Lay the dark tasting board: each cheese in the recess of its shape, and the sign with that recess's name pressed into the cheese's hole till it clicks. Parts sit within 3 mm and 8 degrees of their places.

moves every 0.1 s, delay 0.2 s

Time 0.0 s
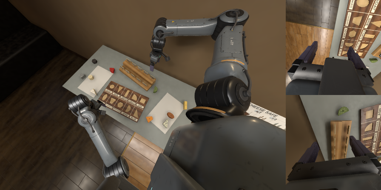C569 R523659375500600500450500413094e588566352 L426661280500600500550500586094e469637206 E440569

hold
B501502497
B505508491
B510517482
B515525472
B520532463
B524539456
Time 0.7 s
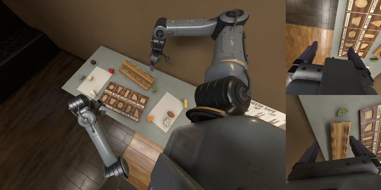C569 R523659375500600500450500413094e588566351 L426661280500600500550500586094e468637206 E440569

B528544450
B531548445
B533552441
B535555437
B536556436
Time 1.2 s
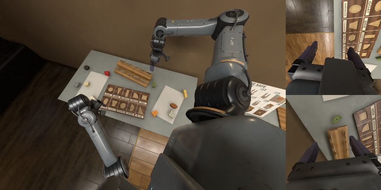C569 R523659375500600500450500413094e588566355 L426661280500600500550500586094e472637207 E440569

B536555436
B536554437
B534553439
B532550443
B529545448
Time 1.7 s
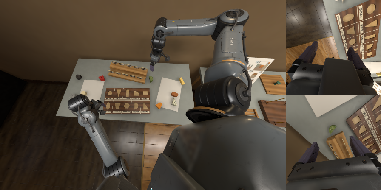C569 R523659375500600500450500413094e588566351 L426661280500600500550500586094e469637206 E440569

B525539454
B521533462
B516527470
B511519478
B507511487
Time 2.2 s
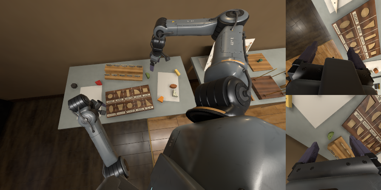C569 R523659374500600500450500413094e588566353 L426661280500600500550500586094e470637207 E440569

hold
hold
hold
hold
hold
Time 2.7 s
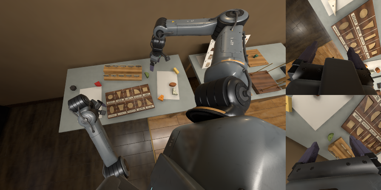C569 R523659375500600500450500413094e588566351 L426661280500600500550500586094e469637206 E440569

R500501500 L500501500
R500506500e500506500 L500507500e500506500
R500514500e500514500 L500514500e500514500
R500518500e500519500 L500517499e500519500
R500515500e501517500 L500515500e500516500
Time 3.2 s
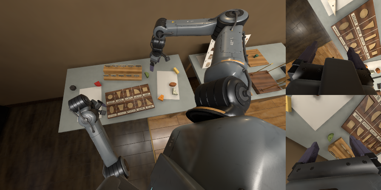C569 R523659375500600500450500413094e588566352 L426661280500600500550500586094e469637206 E440569

R500508500e501509500 L500508501e500509500
hold
hold
hold
hold
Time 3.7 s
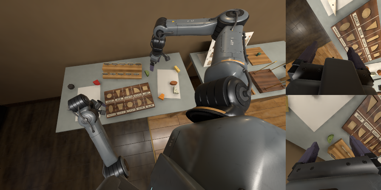C569 R523659375500600500450500413094e588566351 L426661280500600500550500586094e469637207 E440569

R497511505500487500463 L493502488514494510500
R494521509500474500500 L486502474527487519500
R495526507500467500500e483502506 L484502454522479516500
R494525509500464500500e484505505 L482501444513472509500e505512462
R492522512500463500500 L479501442510467505500e496506433
R493520511500462500500 L481503440512465505500
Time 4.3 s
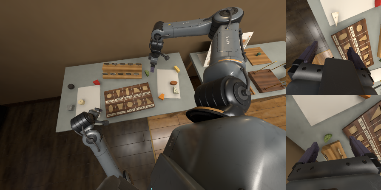C569 R521667378500600500488500401080e581566354 L420661266476594524529483594094e476648181 E440569

R494521507500462500500 L480504434514463505500
R496521506500463500500 L482503438515464505500
R495518510501463501500e488512502 L483502444516466505500
R494519510501462501500e490513501 L481502444518467505500
R496520507500462500500e486512502 L482502441519468505500
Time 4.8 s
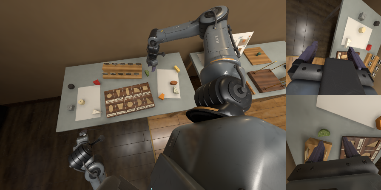C569 R518679383501600500557499418057e571569356 L409662233451584523468459585094e472644141 E440569

R495519508500463500500e483508502 L482501441518470505500
R495518509500465500500 L482501445516475504500e573508503
R495517510501467500500e485509501 L483502447514479503500e587513530
R497517509500470500500 L488505453509483497500e564512549
R496518507500471500500 L492505462503488487500e529515572
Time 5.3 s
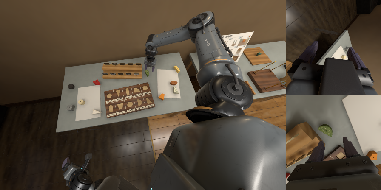C569 R514690388500600500597500474057e562574357 L399663201434573518437433539094e503645135 E440569

R492517508500472501500 L495505471500491480500
R493519510500472501500e484515498 L499505484500495485500
R494522510500472500500 L501502495500499494500
R498517504500481500500 L502501498499500498500
R498505501
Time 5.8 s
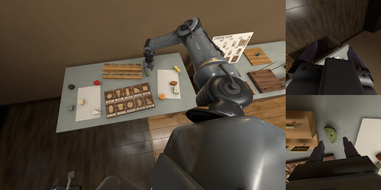C569 R512699392500600500597500524057e554579357 L396665186447584511419446522094e509650165 E440569

R500500502501499500500
hold
hold
hold
R500510499
